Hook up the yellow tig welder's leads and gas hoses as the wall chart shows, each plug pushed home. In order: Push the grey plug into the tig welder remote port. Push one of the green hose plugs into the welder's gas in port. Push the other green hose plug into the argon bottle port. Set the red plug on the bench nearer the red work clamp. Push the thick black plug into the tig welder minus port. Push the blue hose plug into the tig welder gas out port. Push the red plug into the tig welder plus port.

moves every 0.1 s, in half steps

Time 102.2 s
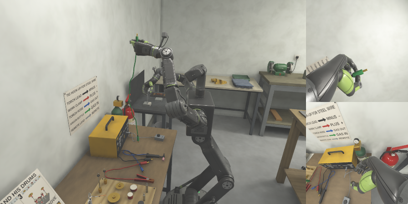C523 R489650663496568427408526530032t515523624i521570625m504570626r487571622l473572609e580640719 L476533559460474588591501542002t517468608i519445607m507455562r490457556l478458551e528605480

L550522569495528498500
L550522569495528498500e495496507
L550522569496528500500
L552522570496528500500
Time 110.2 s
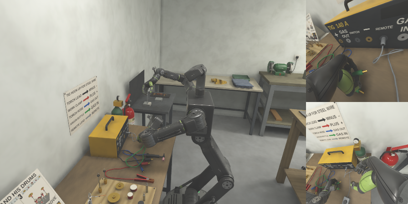C523 R489650663496568427408526530032t515523624i521570625m504570626r487571622l473572609e580640719 L479731599485597521584501554001t515466606i519444609m507455562r490457556l478458551e494679527

Lt504487492i505520485m500499499r500499499l500499499
L501498497t503492495i503517489r500499498
Lt502493495i503516489r500499499
Lt502493495
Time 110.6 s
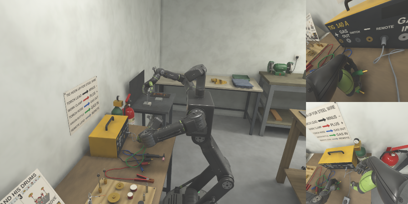C523 R489650663496568427408526530032t515523624i521570625m504570626r487571622l473572609e580640719 L478731599486597521584501554003t516467607i519444610m507454561r490456555l478457550e494679527

hold
Li503517488m500501501r500501501l501501501
hold
Lt502491495
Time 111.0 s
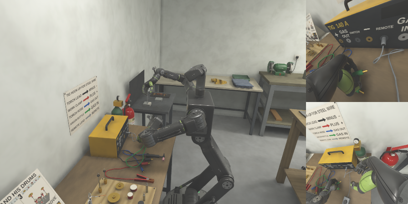C523 R489650663496568427408526530032t515523624i521570625m504570626r487571622l473572609e580640719 L478731599486597521584501554002t516467607i519444610m507455562r490457556l478458551e494679527

Lt503489494i504519486
Lt503488493i504520485
Lt503489493i504519486
Lt502491495i503517488
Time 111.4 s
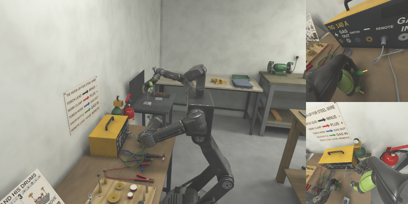C523 R489650663496568427408526530032t515523624i521570625m504570626r487571622l473572609e580640719 L478731599486597521584501554002t517467607i519444610m507455562r490457556l478458551e494679527

Lt502490494i504518487
Lt502491494
Lt502493496i503516489
Lt502491494i504518487
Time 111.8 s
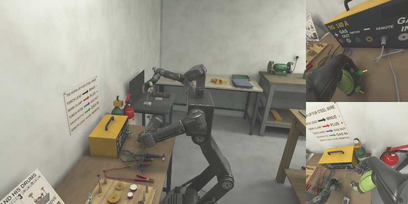C523 R489650663496568427408526530032t515523624i521570625m504570626r487571622l473572609e580640719 L478731599486597521584501554002t517467607i518444610m507455562r490457556l478458551e494679527

Lt502492495i504517488
Li504516489
Li504517488
hold
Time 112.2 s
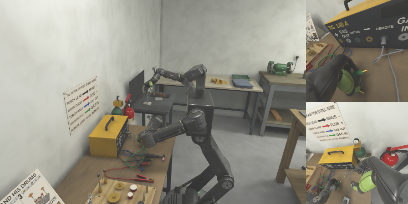C523 R489650663496568427408526530032t515523624i521570625m504570626r487571622l473572609e580640719 L478731599486597521584501554002t517467607i518444610m507455562r490457556l478458551e494679527

Li504516489
Li504517488
hold
Lt502493496
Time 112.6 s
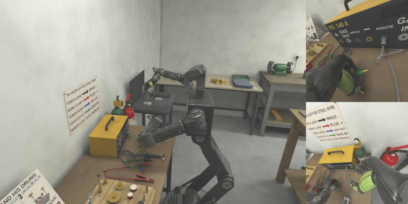C523 R489650663496568427408526530032t515523624i521570625m504570626r487571622l473572609e580640719 L478731599486597521584501554002t517467607i518444610m507455562r490457556l478458551e494679527

Lt502492495
hold
Li504516488
Li504517488
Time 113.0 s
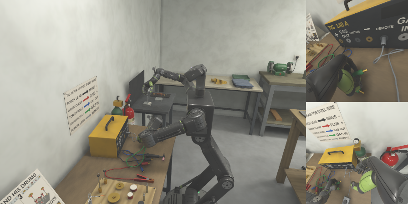C523 R489650663496568427408526530032t515523624i521570625m504570626r487571622l473572609e580640719 L478731599486597521584501554002t518467607i518445609m507455562r490457556l478458551e494679527

Lt501492495
Li504516489
Lt501490494i504518487
Lt501492495i504517488
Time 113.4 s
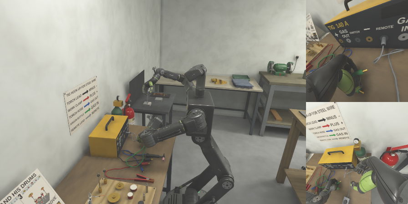C523 R489650663496568427408526530032t515523624i521570625m504570626r487571622l473572609e580640719 L478731599486597521584501554002t517467607i518445609m507455562r490457556l478458551e494679527

Li504516489
Lt501491494i504518487
Lt501492496i504516489
Lt501491495i504518487
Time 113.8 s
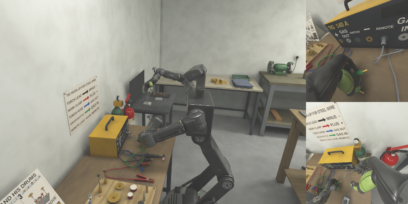C523 R489650663496568427408526530032t515523624i521570625m504570626r487571622l473572609e580640719 L478731599486597521584501554003t517467607i518445609m507455562r490457556l478458551e494679527

Lt502489494i505519486
Lt502492495i504517488
Lt501492495
hold
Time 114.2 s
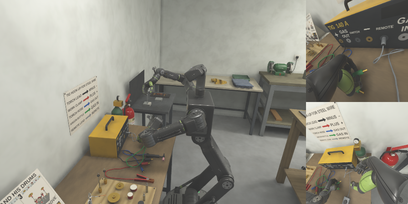C523 R489650663496568427408526530032t515523624i521570625m504570626r487571622l473572609e580640719 L478731599486597521584501554003t517467607i518445609m507455562r490457556l478458551e494679527

Li504516488
hold
Li504517488
hold
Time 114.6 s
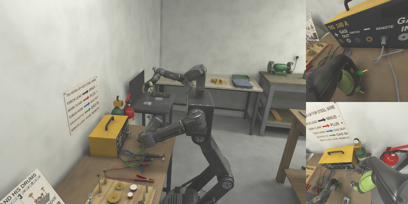C523 R489650663496568427408526530032t515523624i521570625m504570626r487571622l473572609e580640719 L478731599486597521584501554003t517467607i518445609m507455562r490457556l478458551e494679527

hold
Li503516489
hold
Li503516489
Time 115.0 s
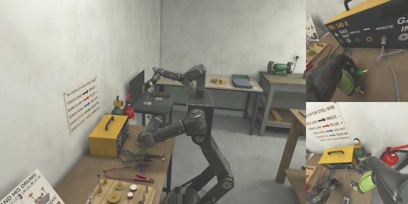C523 R489650663496568427408526530032t515523624i521570625m504570626r487571622l473572609e580640719 L478731599486597521584501554002t517467607i520445609m507455562r490457556l478458551e494679527

hold
L502498495 B500500499
L501498493502498499500 B500500497
L501498488500496500500 B500500494
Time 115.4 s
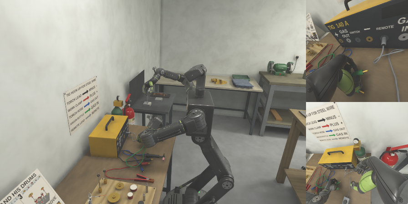C523 R489650664495568427408526530032t515523624i521570625m504570626r487571622l473572609e580640719 L478731599486597522584500554002t517467607i519445609m507455562r490457556l478458551e494679527

L501498484500496500500t502492495 B500500491
L499498480500496500500 B500500489
L497498477500494500500t502491495i503517488 B500500486
L498498474500492500500t502490494 B500500484
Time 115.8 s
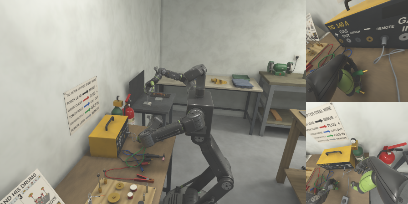C523 R492650667492568427409526534032t515523624i521570625m504570626r487571622l473572609e585640719 L478731598486597521584500554003t517467607i519445609m507455562r490457556l478458551e492679527

L499498471500492500500i503518487 B500500482
L498498470500492500500t502491494i504517488 B500500481
L497498468501492502500t502488493i504519486 B500500479
L498498465500492500500t503485491i505521484 B500500478
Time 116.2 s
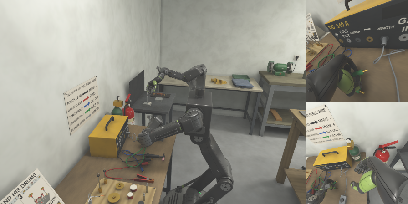C523 R497650673488568428412526539032t515523624i521570625m504570626r487571622l473572609e592640719 L478731599485597522584501554002t517467607i519445609m507455562r490457556l478458551e490679528

L499498462500490500500t502488493i504519486 B500500477
L498498463500490500500t502486491i505521484 B500500476
L498498463500490500500t502488493i504519486 B500500476
L498498463500490500500t503486491i505521484 B500500477
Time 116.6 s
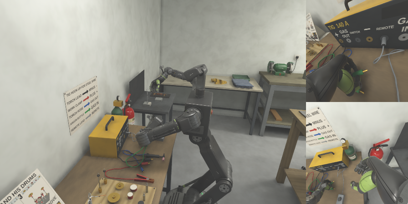C523 R504650679483568429415526545032t515523624i521570625m504570626r487571622l473572609e602640718 L478731599486597522584500554002t517467607i519445609m507455562r490457556l478458551e486679529

L498498463500490500500t502488493i504519486 B500500477
L498498465500492500500t503486491i505521484 B500500478
L497498468500492500500t502483490i505523482 B500500479
L498500470500492500500t503481488i506524480 B500500481
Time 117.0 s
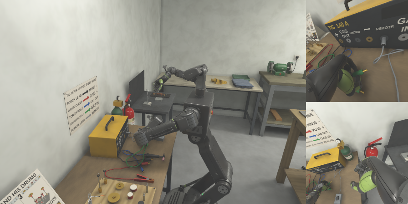C523 R510650684478568430418526550032t515523624i521570625m504570626r487571622l473572609e611640717 L478731599486597522584500554002t517467607i519445609m507455562r490457556l478458551e483679531

L497500472500492500500t503478486i507526477 B500500482
L498498474500494500500t503479486i506525478 B500500484
L497496477500494500500t503480487i506525479 B500500486
L499498480t503483490i505522483 B500500489
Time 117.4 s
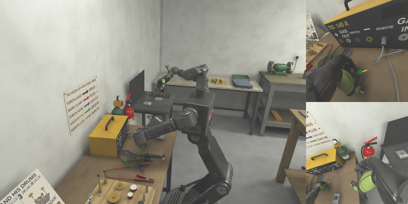C523 R515650687475568431420526554032t515523624i521570625m504570626r487571622l473572609e617640715 L478731599486597522584500554002t517467607i519445609m507455562r490457556l478458551e480679532

L499498485500496500500t502487492i504519486r499500499 B500500491
L499498489t502492495i503516489m500499499r499499499l500499499 B500500494
L501498493m500499500 B500500497
hold
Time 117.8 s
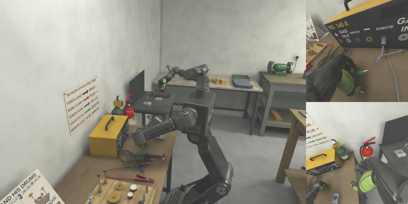C523 R516650688474568431421526555032t515523624i521570625m504570626r487571622l473572609e620640715 L479731599486597522584500554003t517467607i519445609m507454562r489456555l478457550e480678532

Lm500500501l500501501
Lr500501500
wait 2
Lt501490494i503517488
Lt502492494i503516489
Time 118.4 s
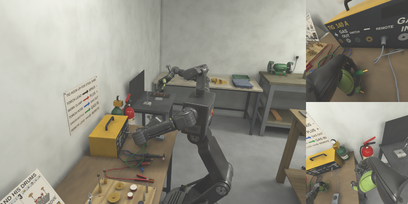C523 R516650688474568431421526555032t515523624i521570625m504570626r487571622l473572609e620640715 L479731599486597522584500554003t517468607i519445609m507454563r490457555l477459551e480678532

hold
Lt501492495
Lt501491495
R499500498497510495500 L501480497t501492495e493482504
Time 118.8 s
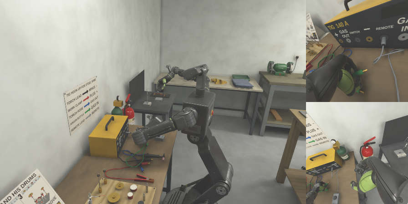C523 R516650688474568431421526556032t515523624i521570625m504570626r487571622l473572609e620640715 L479731599486597522584500554003t518468607i519445609m507454563r490457555l477459551e480678532

R497506499493522490500 L501456497t501491494e482450509
R496512497488536484500 L500432500500498500500t501488493i504518487e475422517
R495516498482546478500 L500416504499496498500t502486491i505520485e476406523
R493518499480552477500 L495422525502480495500t502483490i505522483e484406553
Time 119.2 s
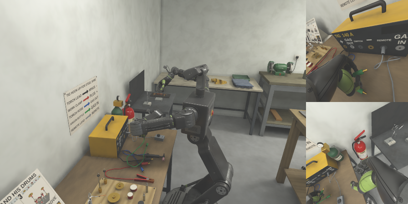C523 R514653689463565433444542572032t515523624i521570625m504570626r487571622l473572609e618639715 L478716600486597522583500556003t518468607i519445609m507454563r490457555l477459551e475664535

R491518500478556478500 L487440555503458492500t503481487i506524480e492422582
R492522502474560479500 L483470580505442487500t502480487e504440607
R492522502473560482500 L484494590506436486500t502484490i505521484m500500499r500499500l501499500e514454614
R493526499473560486500 L483514588507434488500t502484490i505522483e525468610
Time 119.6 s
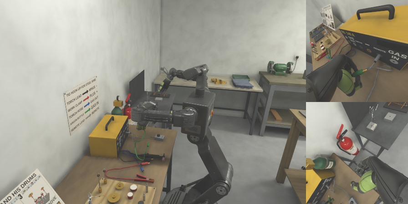C523 R512658690445559442485562577032t515523624i521570625m504570626r487571622l473572609e615636715 L475711617486597519552490585003t518467607i519445609m507454562r490457555l478458551e476650556

R492522497475562490500 L482522585508436489500t503481488i506524481e533474602
R491526495475562495500 L475536568509440491500t503479485i507525478m500500501e534492586
R491528495479562497500 L470546548507446496500t503478485e529520568
R491530495481564498500 L468548525504458498500
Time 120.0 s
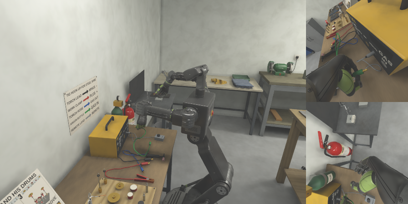C523 R509664691424553463520574564032t515523624i521570625m504570626r487571622l473572609e611634715 L469720631483597517511484598002t518467607i519445609m507454563r490456556l478458551e482649575

R488532495484566499500 L472544507502470499500i506525479
R488534493487568500500 L481530498503482501500
R488534493490568498500 Lt502479486
R488536495494568496500e429468492 Lt502484489i505522483m500500499
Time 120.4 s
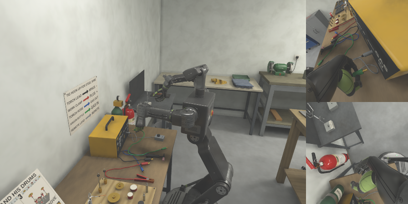C523 R505672692414552499547579540032t515523624i521570625m504570626r487571622l473572609e601631715 L466725632481597516500483599002t517467607i519445609m507454563r490456556l478458551e484654578

R487538495495568494500 Lt501488492i504519487m500500498r500500498l500500499
R484538495497568490500 Lt501493495i503515491r500500499
R482542495498566487500 Li503516490
R480542496497564484500 Lm500500501l500500501
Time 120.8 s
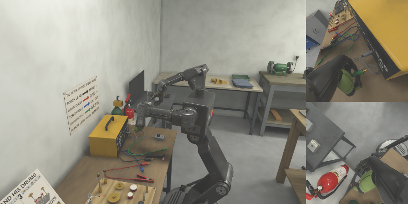C523 R502681693428558537565575510032t515523624i521570625m504570626r487571622l473572609e581625711 L466725632481597517501483599003t518467607i519445609m507454561r490456555l478458550e484654578

R480542496495564480500
R480540496491564478500e408506463
R481540498488562477500e417514463
R480540501487560478500
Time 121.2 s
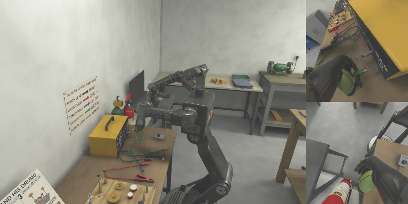C523 R499691694462571559573562471032t515523624i521570625m504570626r487571622l473572609e562626704 L466725632481597517501483599003t518468607i519445609m507454562r490456555l477458550e484654578

R480542501482560478500
R479542503479560479500
R480542505475558481500
R481540507474556484500
